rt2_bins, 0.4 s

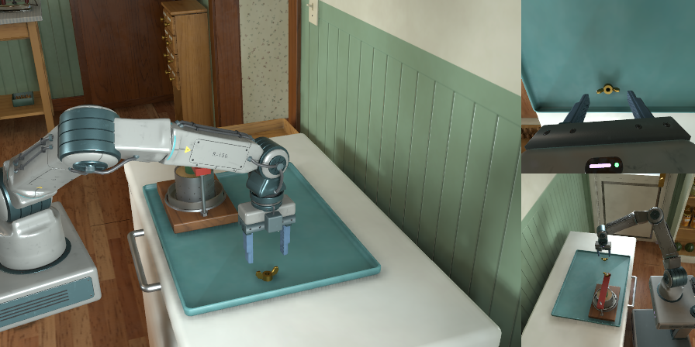R 491 -307 72, -1 1 -100, 99 -11 -1, 70. Camera -45 -1282 826, 42 79 -45, 88 -48 -2

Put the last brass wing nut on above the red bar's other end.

0 128 127 120 127 128 133 94
